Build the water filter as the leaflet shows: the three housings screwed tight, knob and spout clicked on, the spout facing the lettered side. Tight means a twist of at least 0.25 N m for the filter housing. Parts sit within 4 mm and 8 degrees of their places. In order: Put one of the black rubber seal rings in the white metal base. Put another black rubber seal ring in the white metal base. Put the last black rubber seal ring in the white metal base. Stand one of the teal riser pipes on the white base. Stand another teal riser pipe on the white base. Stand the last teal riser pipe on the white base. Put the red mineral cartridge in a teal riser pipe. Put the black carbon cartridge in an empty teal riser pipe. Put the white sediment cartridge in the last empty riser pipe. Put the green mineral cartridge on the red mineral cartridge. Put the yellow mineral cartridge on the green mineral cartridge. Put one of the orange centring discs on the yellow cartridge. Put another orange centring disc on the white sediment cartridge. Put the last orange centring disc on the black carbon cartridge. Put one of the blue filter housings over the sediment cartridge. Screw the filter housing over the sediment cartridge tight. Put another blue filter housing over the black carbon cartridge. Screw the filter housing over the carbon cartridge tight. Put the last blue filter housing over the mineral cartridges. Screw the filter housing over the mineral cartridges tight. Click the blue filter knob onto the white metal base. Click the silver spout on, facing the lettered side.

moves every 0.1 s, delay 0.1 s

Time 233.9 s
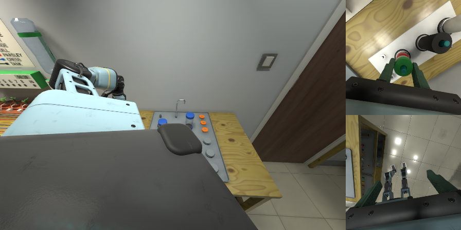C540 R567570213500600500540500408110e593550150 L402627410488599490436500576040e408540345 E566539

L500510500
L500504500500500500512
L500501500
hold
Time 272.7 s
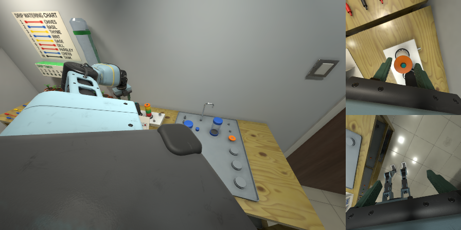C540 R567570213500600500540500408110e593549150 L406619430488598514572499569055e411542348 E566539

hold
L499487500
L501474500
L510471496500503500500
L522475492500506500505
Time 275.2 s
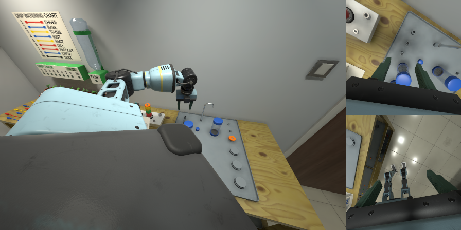C540 R567570213500600500540500408110e593550150 L516609394500598518600500502060e440553362 E566539

L552501483500509500500
L552501483500510500500
L552502483500510500500
L552502484500510499500
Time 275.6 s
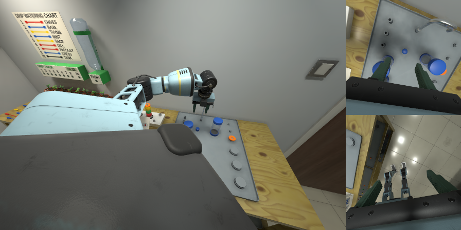C540 R567570213500600500540500408110e593550150 L539609386502598517599500487060e459559364 E566539

L552504483500510499500
L552505483500510500500
L551508483500510500500
L550511484500510500500
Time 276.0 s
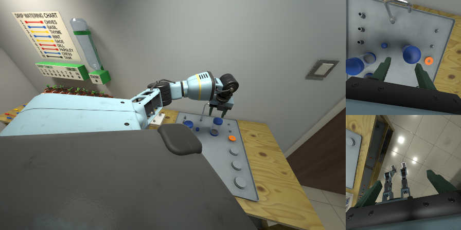C540 R567570213500600500540500408110e593550150 L562611379505599516596500472060e480564361 E566539

L549516484501510499500
L548520485501510499500
L542529487500510500500
L534536489500509500500
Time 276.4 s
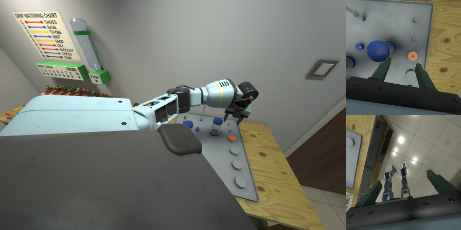C540 R567570213500600500540500408110e593550150 L583619372507599515591500458060e500566352 E566539

L521541493500507499500
L510541497500506499500
L502535500
L500525501
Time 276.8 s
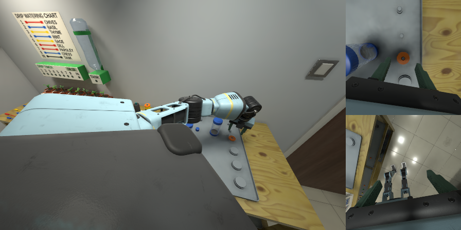C540 R567570213500600500540500408110e593550150 L591636369509599514586500449060e511572343 E566539

L500513501
hold
hold
hold
L500512500
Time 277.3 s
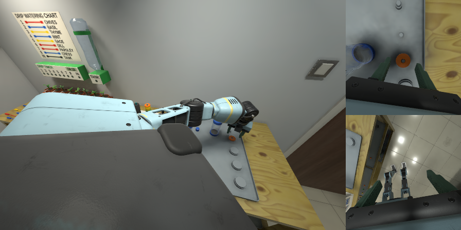C540 R567570213500600500540500408110e593550150 L591641369509599514586500449060e512574341 E566539

L500524500
L500525499
L500517499
L500509500501500499500
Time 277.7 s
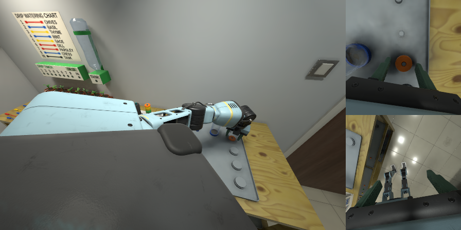C540 R567570213500600500540500408110e593550150 L591649369509599514586500449060e514577338 E566539

L500503500
hold
L500500500500500500477
hold
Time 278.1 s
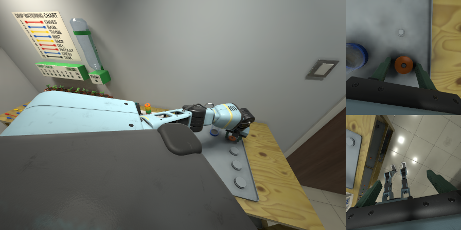C540 R567570213500600500540500408110e594550150 L591651369510598515586499449060e514578338 E566539

hold
hold
hold
hold
L499497501
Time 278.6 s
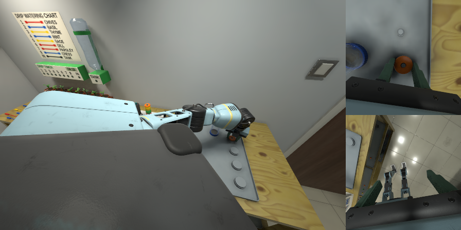C540 R567570213500600500540500408110e593550150 L591651369510598515586499449042e514578337 E566539

L499492501
L499484501
L499473501
L499461499500499500500
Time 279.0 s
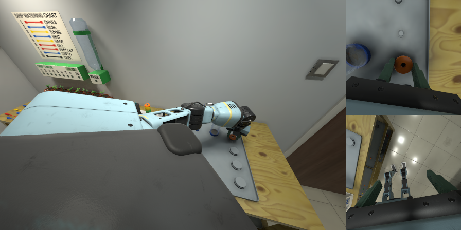C540 R567570213500600500540500408110e593550150 L591646369510598515586499449042e513577339 E566539

L497453500499498500500
L490450504499495500500
L480455507500493501500
L468463511500492501500
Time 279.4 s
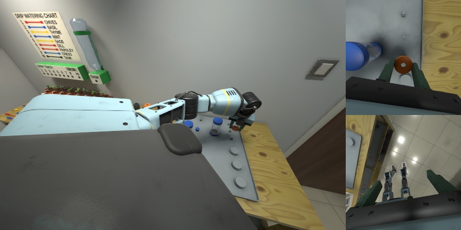C540 R567570213500600500540500408110e593550150 L587626370509598515589499454041e508570346 E566539

L458470515500491500500
L452478518499491500500
L450484518499491500500
L449489518499491501500
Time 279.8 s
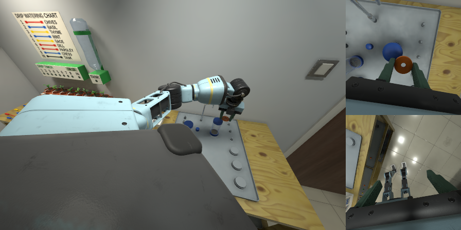C540 R567570213500600500540500408110e593550150 L569614377507598517594499465041e491565357 E566539

L449492519500491501500
L448494519500491500500
L448496519499491500500
L448497519499491500500
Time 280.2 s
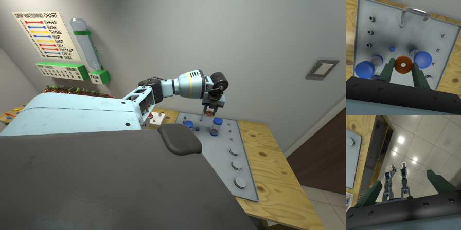C540 R567570213500600500540500408110e593550150 L547610385505598518598499478041e470562363 E566539

L448498519500491501500
L448498519500491500500
L448497519500491500500
L448497519500491500500
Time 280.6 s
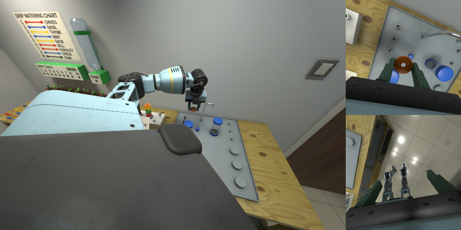C540 R567570213500600500540500408110e593550150 L524609394503598518600499492041e450557363 E566539

L448497519500491500500
L448497519500491500500
L448498519499491500500
L449498519499491500500
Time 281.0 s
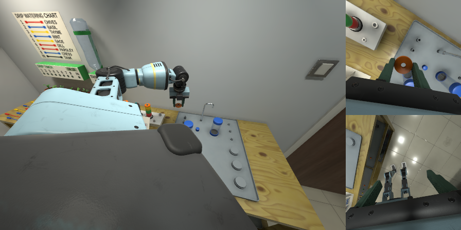C540 R567570213500600500540500408110e593550150 L501608402500598518600499506041e433549360 E566539

L448497519500491501500
L448497519500491501500
L448497519500491500500e477488486
L448497519500491500500
